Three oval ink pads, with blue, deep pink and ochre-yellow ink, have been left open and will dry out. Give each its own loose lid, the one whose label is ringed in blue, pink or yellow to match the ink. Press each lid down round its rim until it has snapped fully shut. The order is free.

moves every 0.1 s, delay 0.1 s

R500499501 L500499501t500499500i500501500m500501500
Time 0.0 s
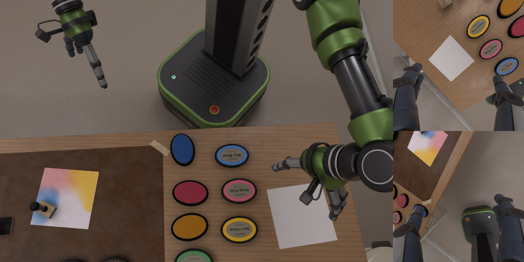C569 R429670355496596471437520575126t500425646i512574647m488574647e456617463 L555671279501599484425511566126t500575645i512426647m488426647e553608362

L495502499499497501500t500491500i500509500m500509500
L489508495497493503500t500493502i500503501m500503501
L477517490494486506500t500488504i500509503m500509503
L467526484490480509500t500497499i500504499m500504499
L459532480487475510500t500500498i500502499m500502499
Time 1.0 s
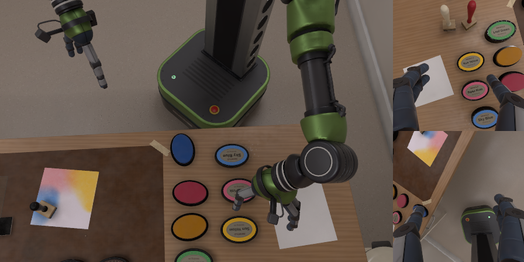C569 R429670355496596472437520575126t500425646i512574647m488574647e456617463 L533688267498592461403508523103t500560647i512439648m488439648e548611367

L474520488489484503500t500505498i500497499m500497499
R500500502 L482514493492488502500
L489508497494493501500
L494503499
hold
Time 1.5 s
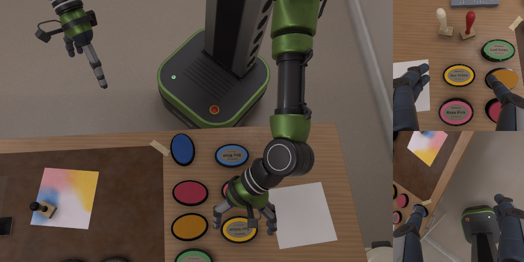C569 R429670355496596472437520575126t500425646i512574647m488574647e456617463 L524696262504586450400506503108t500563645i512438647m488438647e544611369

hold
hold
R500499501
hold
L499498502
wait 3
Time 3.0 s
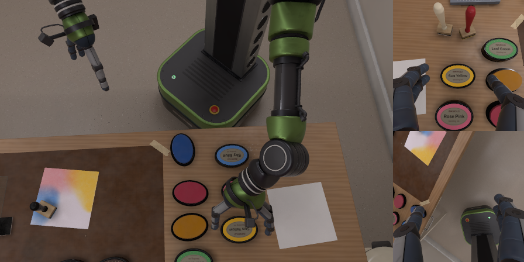C569 R429676355496596472437520575126t500425646i512574647m488574647e456623463 L524701262504586449400506503109t500564645i512438647m488438647e543618369

R500505501
hold
hold
hold
L500501501
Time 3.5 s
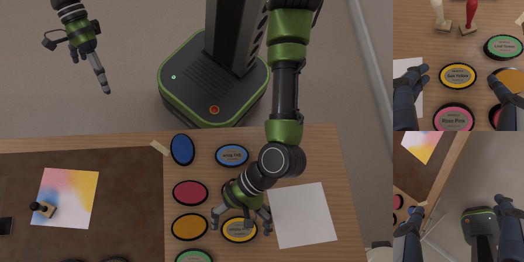C569 R429678355496596472437520575126t500425646i512574647m488574647e456624463 L524703262504586449400506503109t500564645i512438647m488438647e543619369

L500509500
L500518499
L500523499
L500523500
L500518501
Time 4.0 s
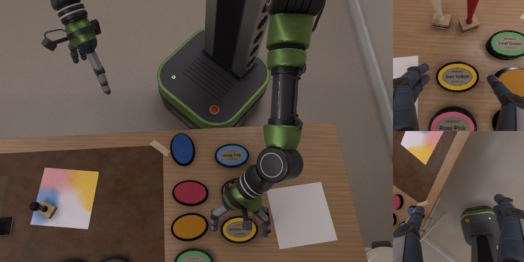C569 R429678355496596472437520575126t500425646i512574647m488574647e456624463 L524709261504586449400506503109t500564645i512438647m488438647e543617364

L500512502
L500506502
hold
hold
L500499501500499501500t500495500i500503500m500503500
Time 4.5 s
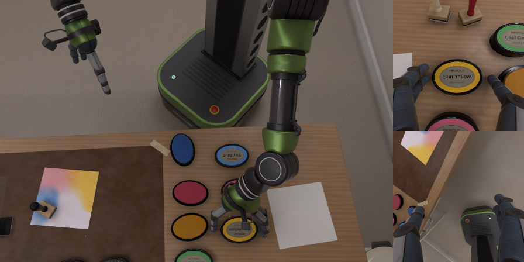C569 R429678355496596472437520575126t500425646i512574647m488574647e456624463 L524713261504586449400506503109t500564645i512438647m488438647e543615361

Lt500488500i500511500m500511500
Lt500488500i500511500m500511500
L500499502500500500500t500488500i500511500m500511500
Lt500499500i500499500m500501500
Lt500490501i500505501m500508501
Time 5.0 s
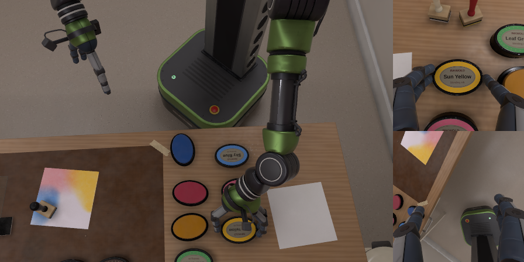C569 R429678355496596472437520575126t500425646i512574647m488574647e456624463 L524713261504586449400505502089t500553645i512449647m488445647e543615361

Lt500480500i500512501m500518501
Lt500472498i500520500m500524500
L500499501m500526499
Lt500472496i500517498m500531498
Li500518498
hold
Li500517498
Lt500474497m500529499
hold
L500495501t500475497i500516498
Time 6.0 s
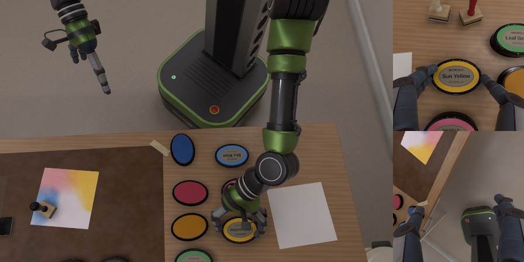C569 R429678355496596472437520575126t500425646i512574647m488574647e456624463 L524713262504586449400506502083t500549645i512454648m488444647e543615361

L500487501i500515498
L492479502500499501500t500476498m500528499
L479471502499497502500
L463473504499495504500m500527499
L451481504499494505500
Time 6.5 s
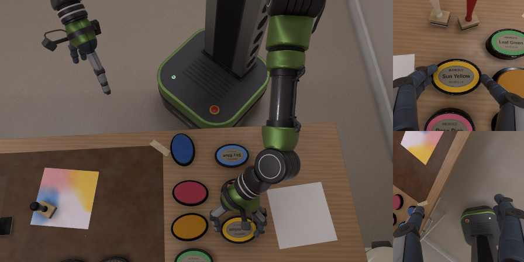C569 R429678355496596472437520575126t500425646i512574647m488574647e456624463 L520707262504586449400504500083t500549645i512454647m488444647e542618367

L443491505499494506500t500477498i500514499
L440497506499494506500
L445501505499494505500
R500499501 L456503505499495504500
L470505504499497503500t500478498m500526499
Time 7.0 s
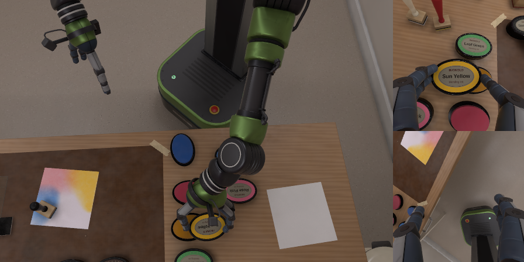C569 R429678355496596472437520575126t500425646i512574647m488574647e456624463 L499704263502586449400497492083t500549645i512454647m488444646e535618368

L483507503
L493506502
Li500513499
hold
L500499501
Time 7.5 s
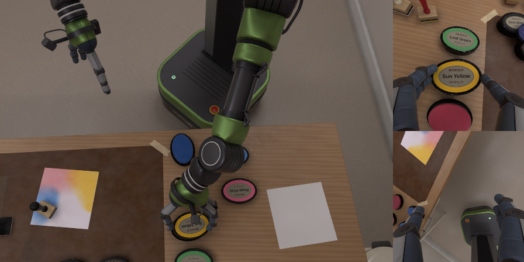C569 R429678355496596472437520575126t500425646i512574647m488574647e456624463 L493707263501586448401495490083t500549645i512454647m488444646e533617366

hold
hold
L499502501498499500500
L499504502496499500500
L498506502496499500500
hold
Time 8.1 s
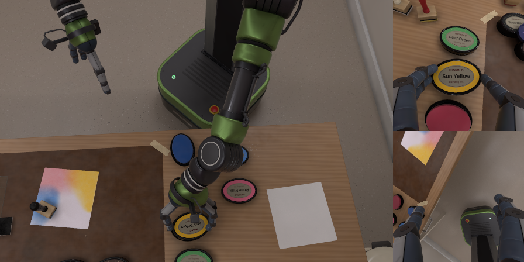C569 R429678355496596472437520575126t500425646i512574647m488574647e456624463 L492708263502584446401495489083t500549645i512454647m488444646e532617366

L497502501
L496501500
L495502500500500497500
L495502500501500494500
L496503501502500491500
